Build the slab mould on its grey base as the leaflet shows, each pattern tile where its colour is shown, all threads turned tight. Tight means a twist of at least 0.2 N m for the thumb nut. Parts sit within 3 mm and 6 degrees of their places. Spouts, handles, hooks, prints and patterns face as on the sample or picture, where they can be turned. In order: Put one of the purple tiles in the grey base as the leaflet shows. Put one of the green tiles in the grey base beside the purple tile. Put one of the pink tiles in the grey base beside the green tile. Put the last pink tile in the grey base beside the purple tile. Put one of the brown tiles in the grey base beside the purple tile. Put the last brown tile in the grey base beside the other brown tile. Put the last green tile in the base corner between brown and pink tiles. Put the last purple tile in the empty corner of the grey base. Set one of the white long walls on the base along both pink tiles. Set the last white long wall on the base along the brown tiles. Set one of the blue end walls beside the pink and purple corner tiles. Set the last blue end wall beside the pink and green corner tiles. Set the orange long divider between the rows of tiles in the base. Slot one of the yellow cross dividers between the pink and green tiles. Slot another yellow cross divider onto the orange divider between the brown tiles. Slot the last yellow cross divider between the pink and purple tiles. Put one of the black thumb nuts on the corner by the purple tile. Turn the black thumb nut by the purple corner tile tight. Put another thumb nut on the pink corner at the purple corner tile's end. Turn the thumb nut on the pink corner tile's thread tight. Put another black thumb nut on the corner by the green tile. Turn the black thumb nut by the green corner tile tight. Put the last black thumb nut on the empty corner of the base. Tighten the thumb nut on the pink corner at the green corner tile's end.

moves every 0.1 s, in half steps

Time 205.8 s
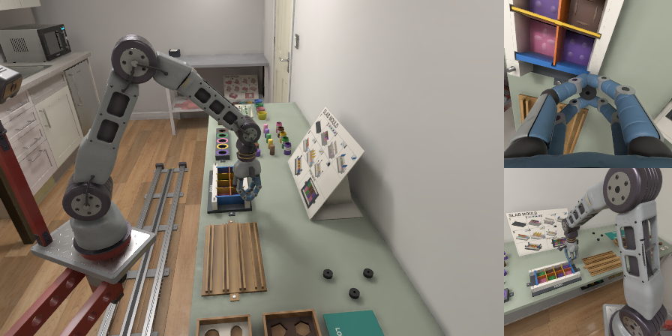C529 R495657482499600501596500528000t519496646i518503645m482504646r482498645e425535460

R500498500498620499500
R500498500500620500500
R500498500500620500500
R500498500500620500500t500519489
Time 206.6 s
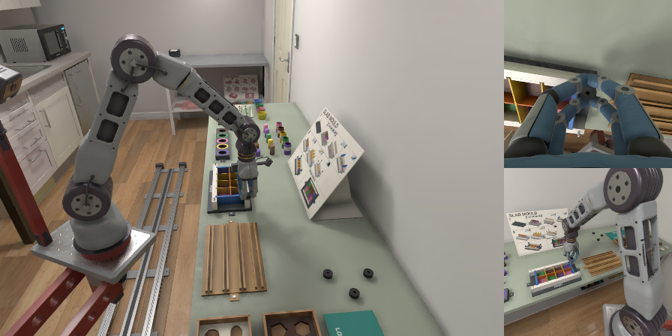C529 R495657482500600501518500402000t519496646i518503645m482504646r482498645e425535460

R500498500500620500500
R500498500500620500500
R500498500500620500500
R500498500499620502500
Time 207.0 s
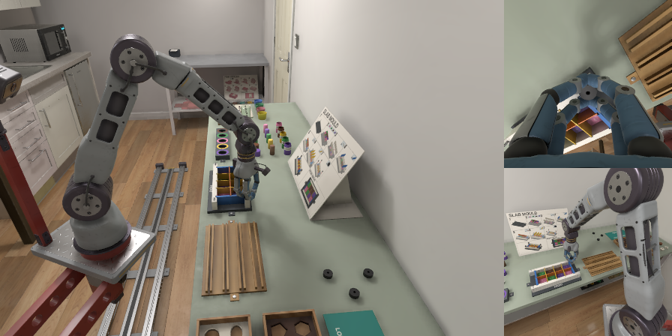C529 R495657482501600501439501421000t519496646i518504645m482504646r482498645e424535460

R500498500499612502500
R500498500500574500500
hold
R500498500500506500500
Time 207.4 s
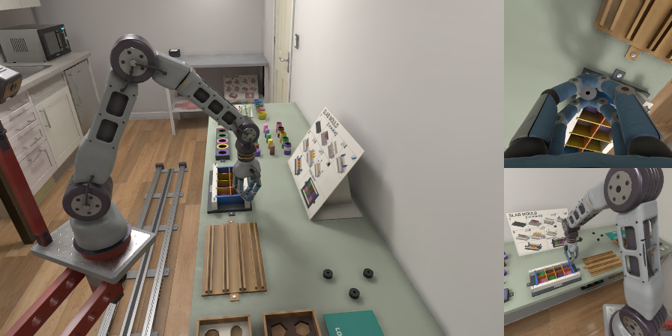C529 R495657482501600501412501453000t519496646i518504645m482504646r482498645e424535460

hold
hold
R500498500500496500500t499516490i500477486m500476485r500521487
R500498500500484500500t499506496i500489494m500488493r500509495
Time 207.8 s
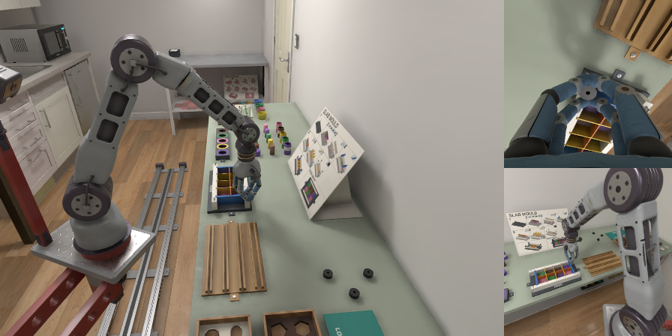C529 R495657482501600500412501452000t519496646i518504645m482504646r482498645e424535460

R500498500500446500500t499495499i500504499m500503499r500494500
R500498500500408500500t499490501i500510501m500510501r500489502
R500498500500386500500t499489502i500511502m500511502r500489502
R500498500500382500500t500491502i500509502m500511502r500490502
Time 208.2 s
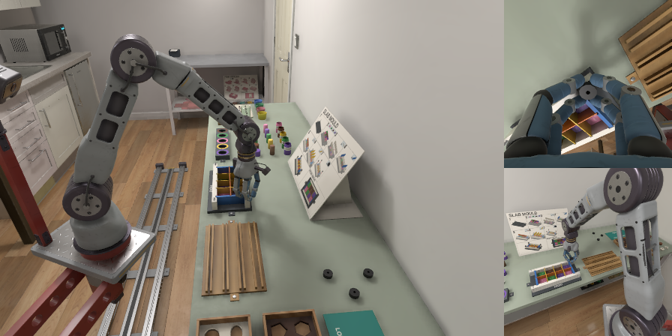C529 R495657482500600500448500414007t518488646i518511646m482510646r482489646e424535460

R498500499502380501500t500497501i500504501m500505501r500496501
R500500500502380501500t500501500i500501500m500501500r500499500
R500500500501380498500i500499500m500498500r500501500
R500500500501380498500
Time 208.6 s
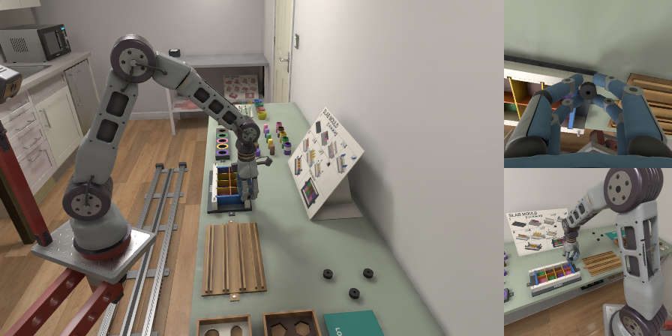C529 R495657482501600501539500408012t518486647i518514647m482514647r482486647e424535460

R498500499500380500500m500499500r500501500
R500500500500380500500i500499500
R500500500500380500500
R500500500502380501500
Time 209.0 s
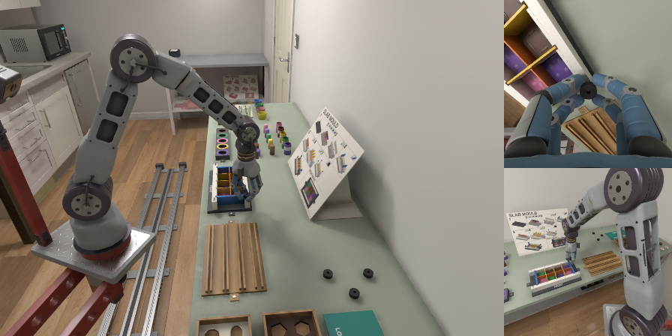C529 R495657482500600500594500467011t518487647i518513647m482514647r482486647e424535460

R500500500502380501500
R500500500500382500500
R500500500501382498500
R500500500500380500500
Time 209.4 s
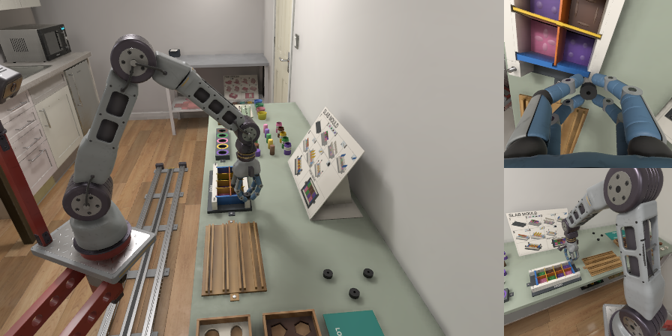C529 R495657482500600501588500547011t518487647i518513647m482514647r482486647e424535460

R500500500500380500500
R500502500500380500500
R500500500502380501500
R500500500500380500500
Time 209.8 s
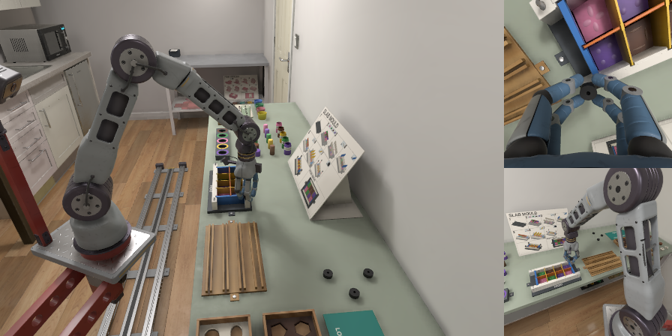C529 R495657482500600500524500597011t518487647i518513647m482514647r482486647e424535460

R500500500500380500500
R500500500500380500500
R502500501502380501500
R500500500501380498500
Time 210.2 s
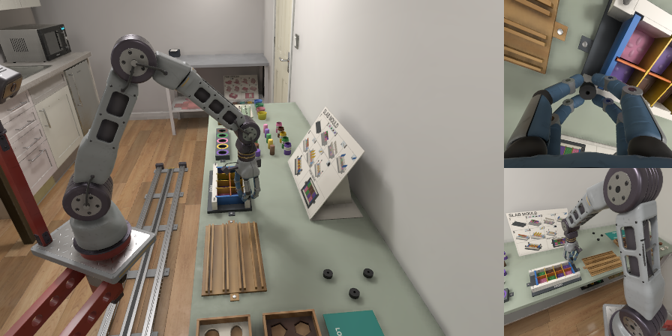C529 R495657482500600500444500583011t518487647i518513647m482514647r482486647e424535460

R500500500501382498500
R500500500500382500500
R500500500500380500500
R500500500500386500500
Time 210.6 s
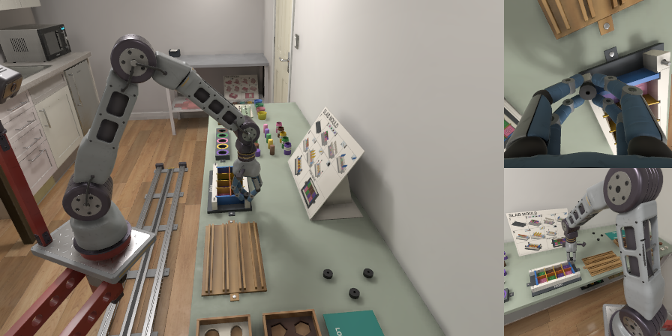C529 R495657482501600500401501515011t518487647i518513647m482514647r482486647e424535460

R500500500500426500500
R500500500500470500500
hold
hold
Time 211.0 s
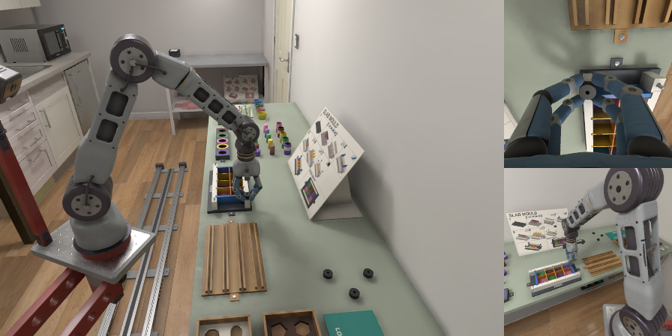C529 R495657482501600500400501492011t518487647i518513647m482514647r482486647e424535460

hold
R500500500500504500500t500504500i500496500m500496500r500504500
R500500500500514500500t500505500i500495500m500495500r500505500
R500500500500552500500t500505500i500495500m500495500r500505500
R500500500500592500500t500505500i500495500m500495500r500505500
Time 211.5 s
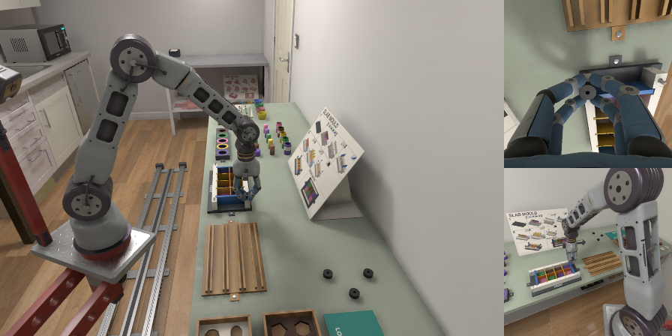C529 R495657482501600500400501499003t518490647i518510647m482510647r482490647e424535460

R500500500500614500500t500501500i500495500m500495500r500506500
R500500500499620502500t500505498i500494497m500493497r500506497
R500500500499620502500t500514494i500482491m500481491r500518491
R500502500500620500500t500521489i500473484m500472483r500527484
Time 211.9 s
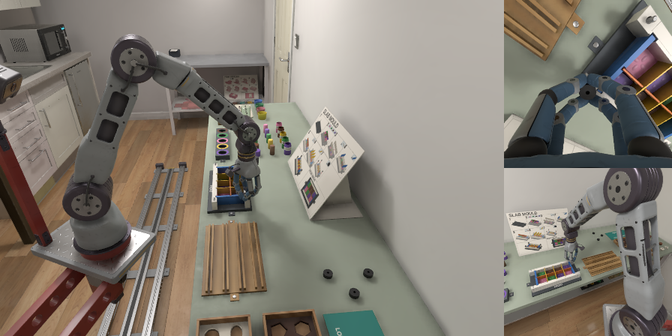C529 R495657482500600500429500570000t518492647i518506646m482507647r482494646e424535460

R500500500500620500500t500521488i500472483m500473483r500526483
R498498499500620500500r500525485
R498498499499620502500
R498498499500620500500
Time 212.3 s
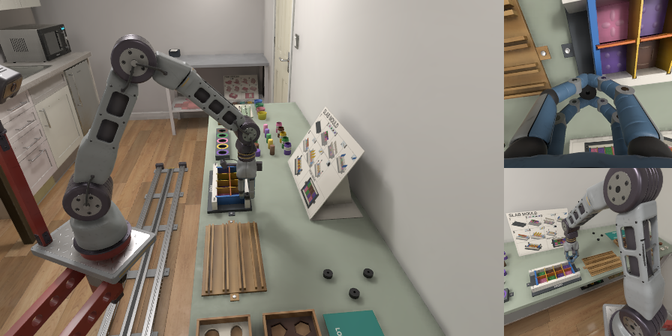C529 R495657482500600500514500599000t519496646i518503645m482504646r482497645e425535460

R498498499500620500500
R498498499500620500500i500474484
R498498499499620502500
R498498499499620502500t499518490
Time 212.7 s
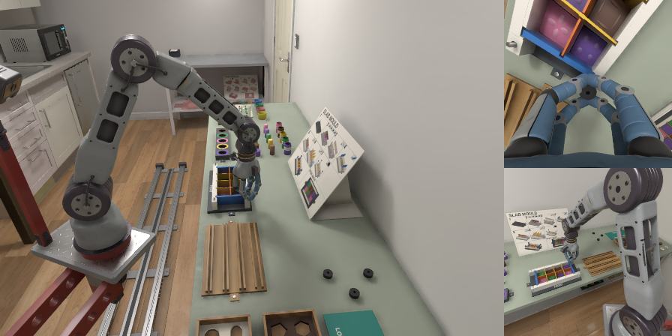C529 R495657482500600500583500556000t519496645i518503645m482504646r482497645e425535460

R500498500500620500500r500525484
R500498500500620500500
R498498499500620500500
R497498501499620502500
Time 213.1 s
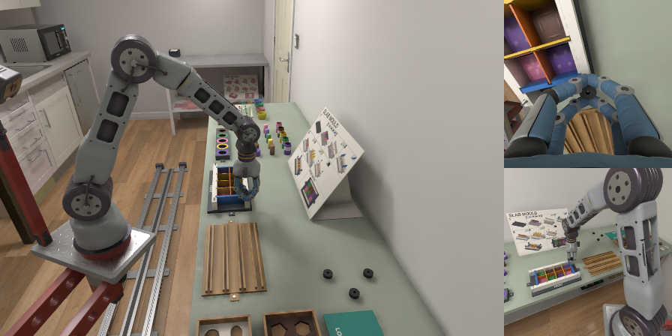C529 R495657482500600501597500476000t519496646i518504646m482504646r482497645e425535460

R499498502500620500500
R500498500500620500500
R500498500500620500500
R500498500499620502500
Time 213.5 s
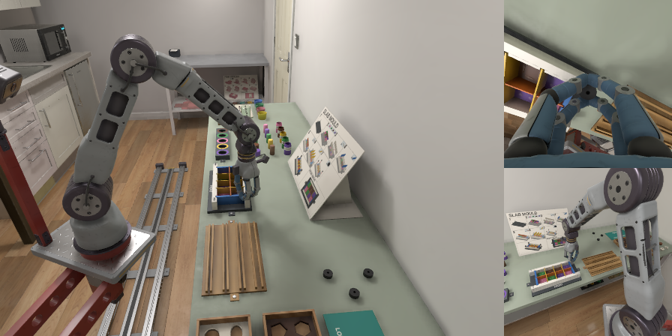C529 R495657482500600501547501412000t519496646i518504646m482504646r482497645e424535460

R500498500499620502500
R500498500498620499500
R500498500498620499500i500473483
R499498502500620500500
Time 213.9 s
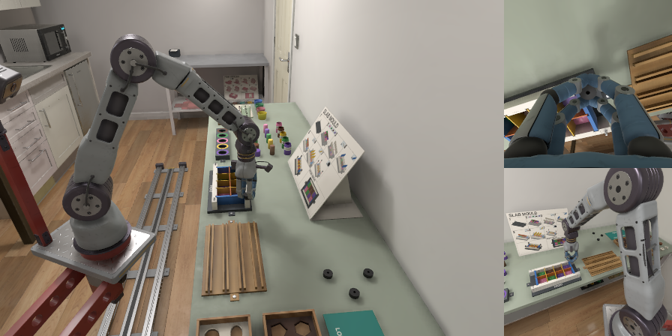C529 R495657482501600500467501406000t519496646i518504646m482504646r482498645e424535460

R500498500500620500500
R500498500499612502500
R500498500499574502500
hold
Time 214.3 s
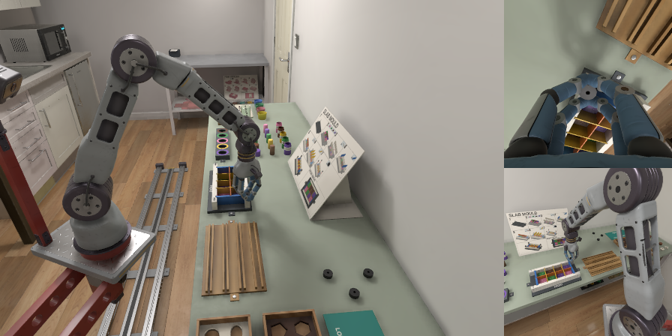C529 R495657482500600500414500448000t519496646i518503646m482504646r482498645e424535460

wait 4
R500496500
hold
hold
R500496500500496500500i500474484m500474484r500524485
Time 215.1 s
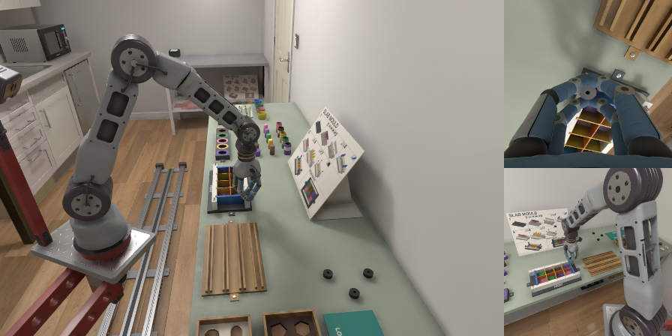C529 R495657482500600500412500453000t519496646i518504646m482504646r482498645e424535460

R500496500501486498500t499512493i500482489m500481489r500516490
R500496500501448498500t499500498i500497497m500497497r500501498
R500496500500408500500t499491501i500509501m500508501r500490502
R500496500500386500500t499490501i500511501m500511501r500489502
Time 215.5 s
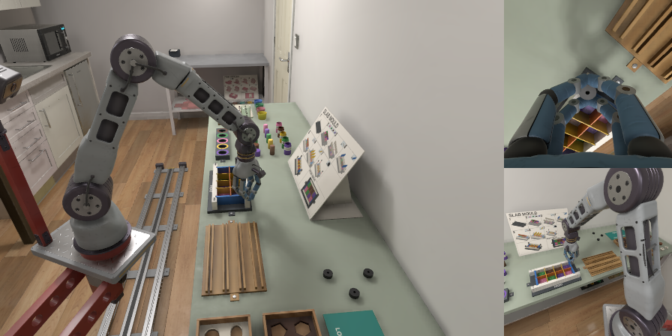C529 R495657482501600500432501427000t519494645i518505645m482504645r482495645e424535460

R499496502502382501500t499490502i500510502m500511502r500489502
R498500499502380501500t500495501i500507501m500509502
R500502500500380500500t500499500i500502500m500502501r500499500
R500500500501380498500t500501500i500499500
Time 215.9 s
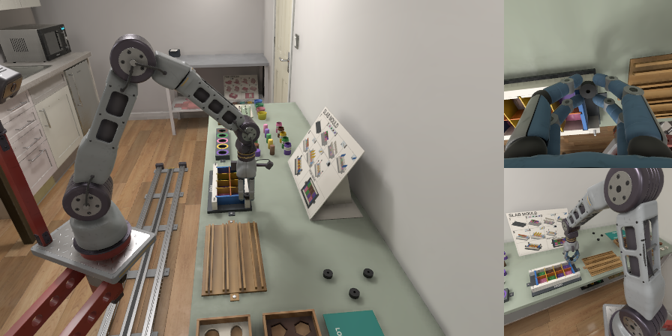C529 R495657482500600501508501400014t518485647i518515647m482515647r482485647e424535460

R500500500500380500500m500498500
R498500499500380500500
R500500500500380500500
R500500500502380501500
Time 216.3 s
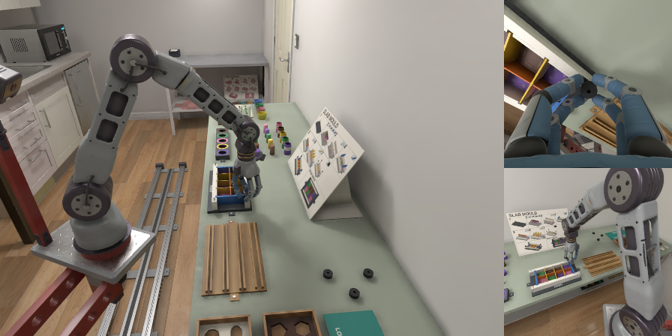C529 R494657482500600500579500439011t518486647i518514647m482514647r482486647e424535460

R500500500502380501500
R500500500500382500500
R500500500501382498500
R500500500501380498500
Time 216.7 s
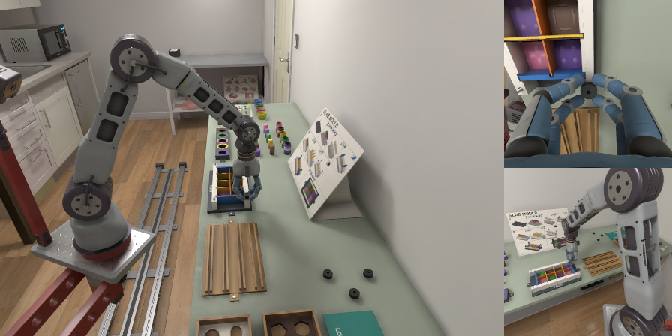C529 R495657482500600500598500518011t518486647i518514647m482514647r482486647e424535460

R500500500500380500500
R500500500500380500500
R500500500500380500500
R500500500502380501500
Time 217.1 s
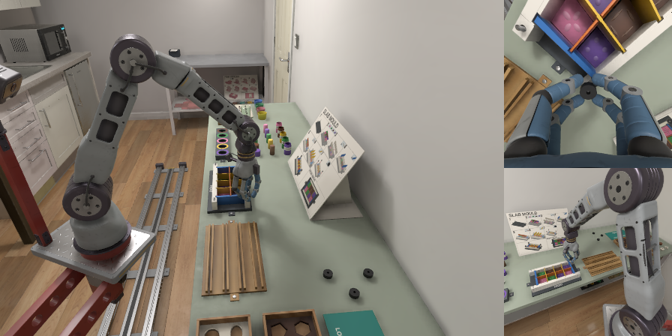C529 R494657482500600500553500585011t518486647i518514647m482514647r482486647e424535460

R500500500500380500500
R500500500500380500500
R500500500500380500500
R500500500500380500500
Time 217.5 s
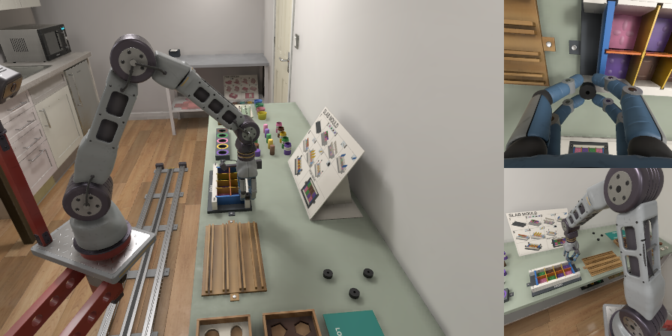C529 R494657482500600500472500596011t518486647i518514647m482514647r482486647e424535460

R500500500500380500500
R500500500500380500500
R500502500500382500500
R500500500502382501500
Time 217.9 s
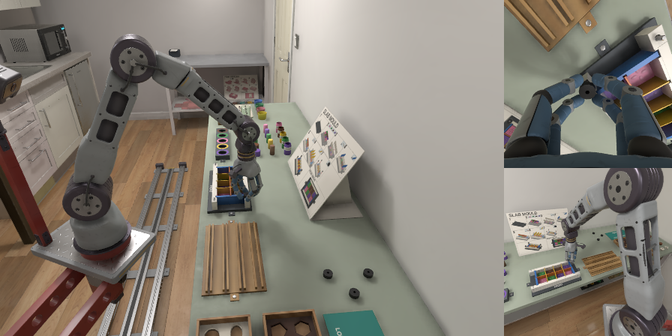C529 R495657482500600500410500544011t518486647i518514647m482514647r482486647e424535460

R500500500502388501500
R500500500501426498500
R500500500501468498500
R500500500500494500500
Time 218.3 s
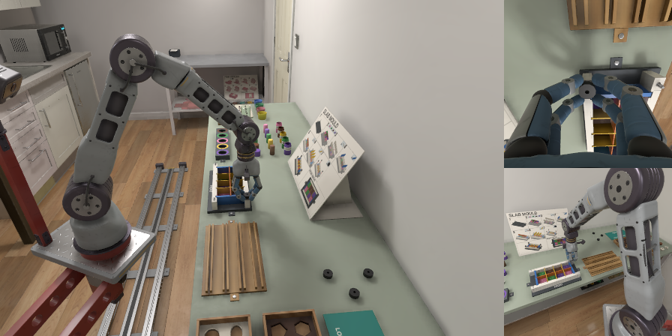C529 R494657482501600500400501492011t518486647i518514647m482514647r482486647e424535460

hold
hold
hold
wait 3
R500502500500504500500t500504500i500496500m500496500r500503500
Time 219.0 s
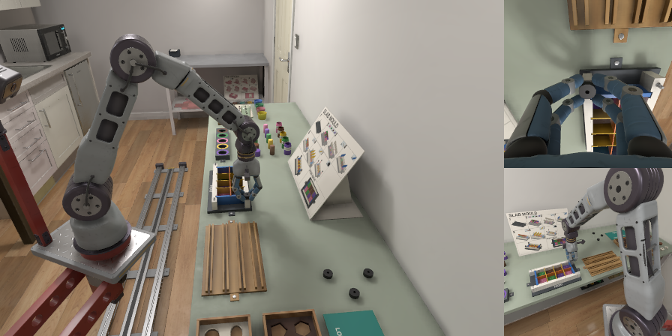C529 R495657482500600500400500492011t518486647i518513647m482513647r482486647e424535460

R500502500500514500500t500505500i500495500m500494500r500505500
R500500500500552500500t500505500i500494500m500494500r500505500
R500500500500592500500t500501500i500494500m500494500r500505500
R500500500500616500500i500495500m500495500r500505500
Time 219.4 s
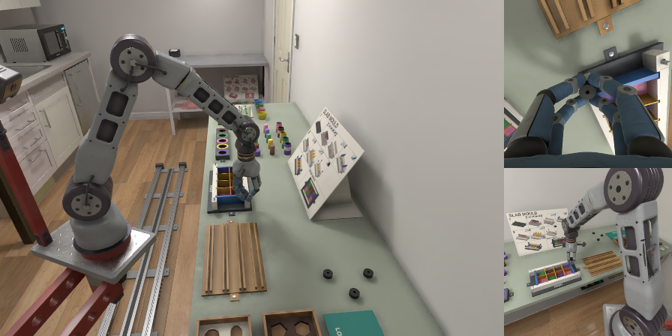C529 R495657482500600500406500535001t518490647i518507647m482507647r482492647e424535460

R500500500499620502500t500502499i500498499m500497499r500501500
R500500500499620502500t500510496i500488494m500487494r500511495
R500500500499620502500t500518492i500478488m500477487r500522488
R500500500498620499500t500521489i500472483m500471482r500528483
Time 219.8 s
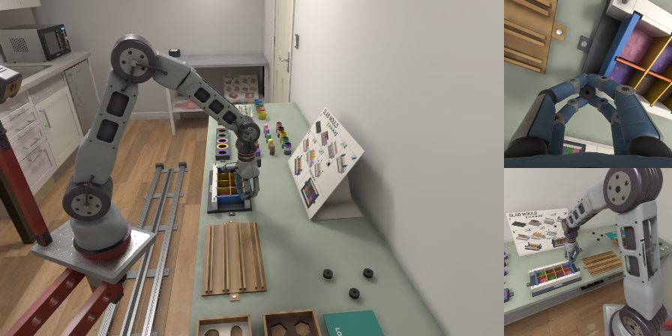C529 R495657482500600500464500593000t518494646i518504646m482505647r482494646e424535460

R498500499498620499500i500473483
R498498499500620500500m500472482
R498498499500620500500
R498500499499620502500
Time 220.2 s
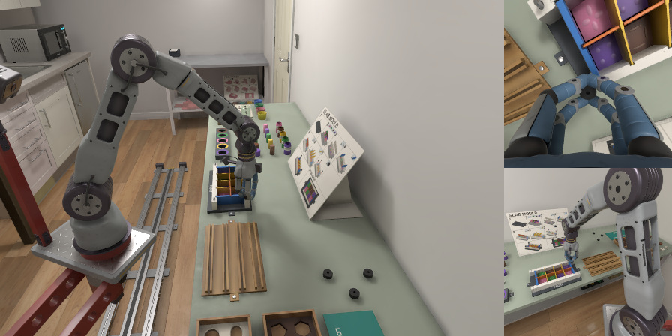C529 R495657482500600500544500590000t519495645i518503645m482505646r482495646e424535460

R498498499499620502500
R498498499500620500500
R498498499500620500500
R497498501500620500500
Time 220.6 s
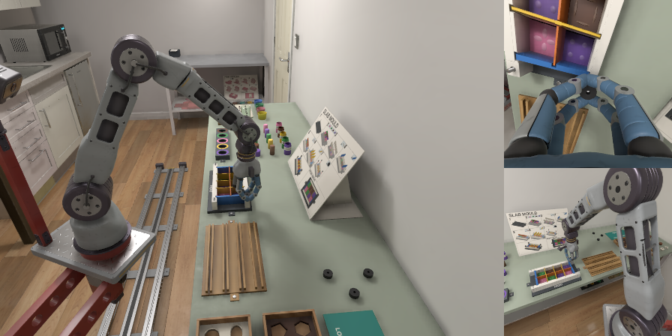C529 R495657482500600500596500527000t519496645i518502645m482505646r482495646e424535460

R497498501500620500500
R497498501500620500500
R500498500500620500500
R500498500499620502500
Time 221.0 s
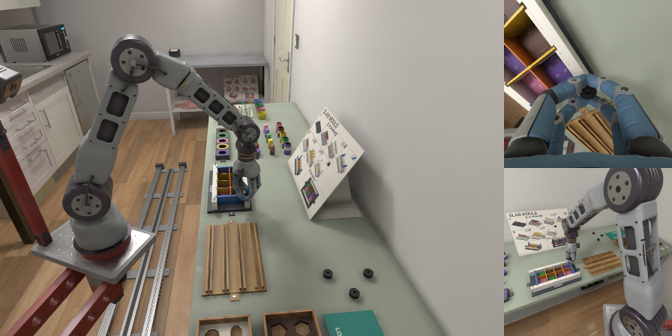C529 R495657482500600501585500447000t519496645i518502645m482505646r482495646e424535460

R497498501499620502500
R497498501500620500500
R497498501500620500500
R498498499500620500500
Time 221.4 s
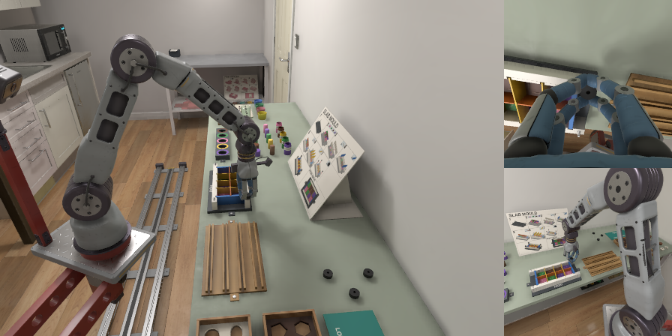C529 R495657482500600501518501402000t519495645i518502645m482505646r482495646e424535460

R498498499500620500500
R497498501500620500500
R497498501499620502500
R498498499499620502500i500477485
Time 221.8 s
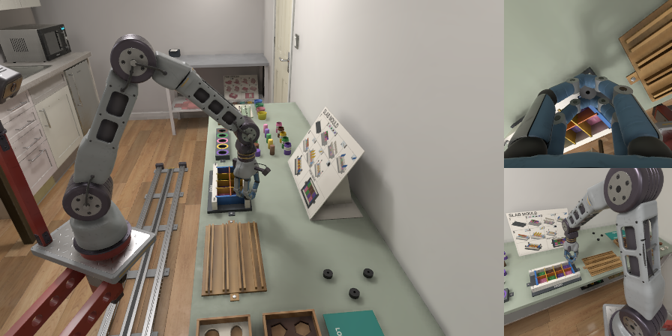C529 R495657482500600501440501420000t519492647i518499644m482506647r482499644e424535460

R499498502499614502500r500522486
R499498502500576500500m500470482
Rt500522488i500480487
R499498502m500468481r500520487
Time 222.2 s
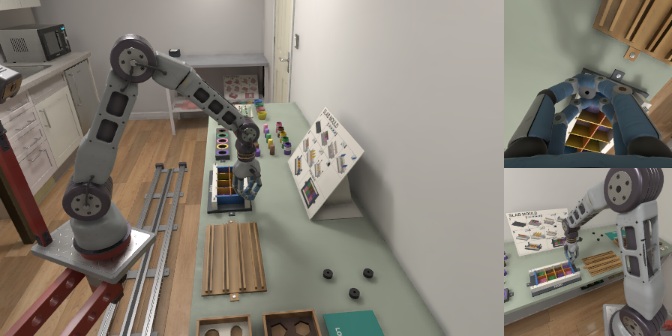C529 R495657482500600500412501453000t519490647i518498643m482509648r482500643e424535460

R501498503500502500500
hold
hold
R501500503500496500500t500520489i500483489m500471483r500516489
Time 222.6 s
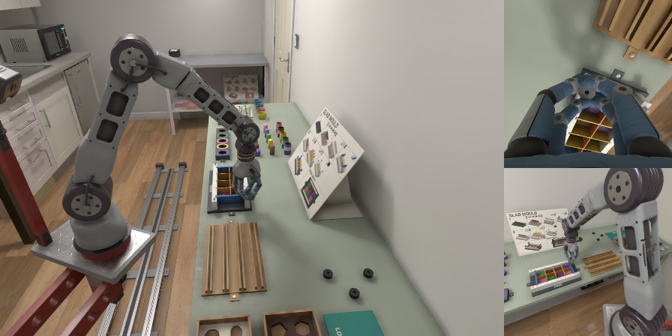C529 R494657482500600500412500453000t519490647i518499643m482509648r482500643e424535460

R501500503500486500500t500507495i500499497m500487492r500501497
R501498503501450498500t500492498i500517502m500507498r500484502
R501498503503410499500t500487499i500524503m500514499r500478503
R501496503503388499500i500526504r500477504
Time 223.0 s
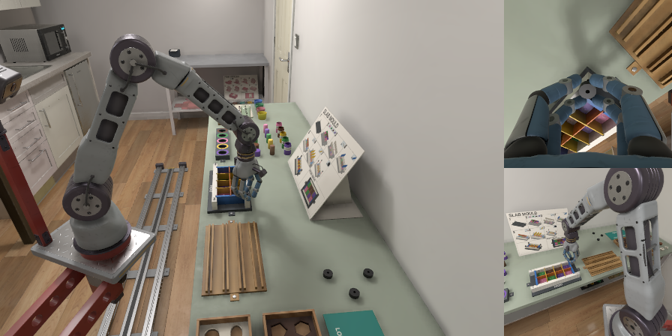C529 R494657482500600501439501421018t519481646i518515645m482517646r482485645e424535460

R500500500500384500500i500519503r500484503
R500500500500384500500i500506501r500494501
R500500500500384500500i500499500r500499500
R500500500502384501500m500501500r500501500
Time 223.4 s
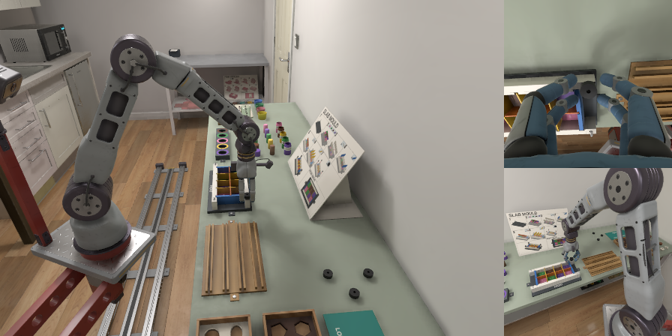C529 R494657482500600500515500401032t519477646i518525647m482523646r482476646e424535460

R500500500502384501500i500497500
R500500500500382500500
R500500500501382498500
R500500500501384498500
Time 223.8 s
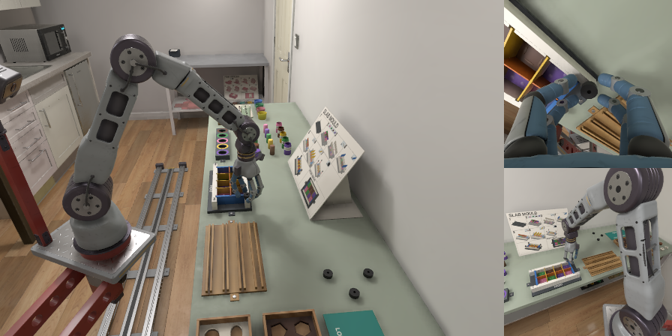C529 R494657482500600501582500443030t519477646i518523647m482523646r482477647e424535460

R501500498502384501500
R500500500500384500500
R500500500500384500500
R500500500500384500500
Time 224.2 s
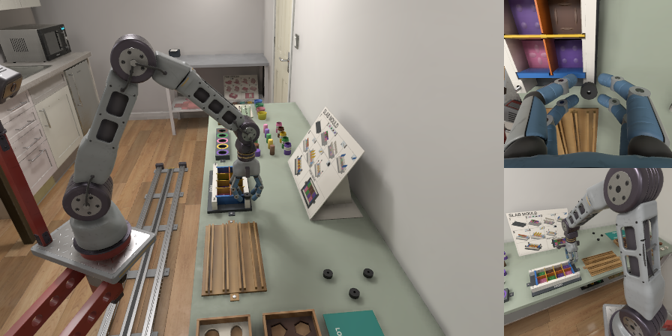C529 R494657482500600500599500510030t519477646i518523647m482523646r482477647e424535460

R500500500502384501500
R500500500502384501500
R500500500500384500500
R500500500501382498500
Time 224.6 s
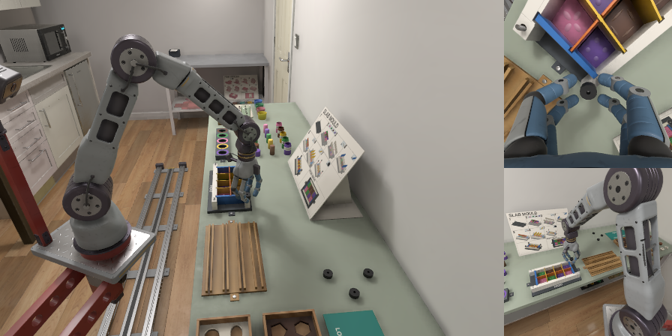C529 R494657482500600500553500585030t519477646i518523647m482523646r482477647e424535460

R502500501500388500500
R509500500500414500500
R516500500500442500500
R521500500500458500500
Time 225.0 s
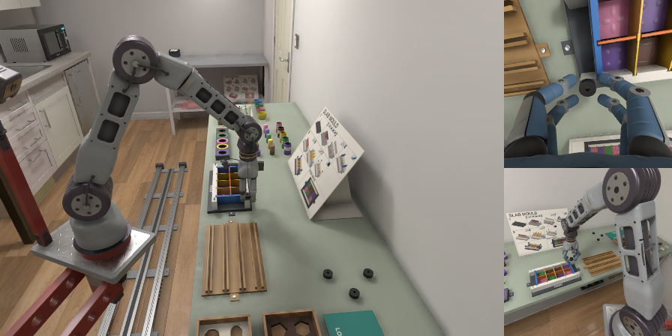C529 R496657482500600500504500600030t519477646i518523647m482523646r482477647e425536460

R520500504500466500500
R514500503500478500500
hold
hold
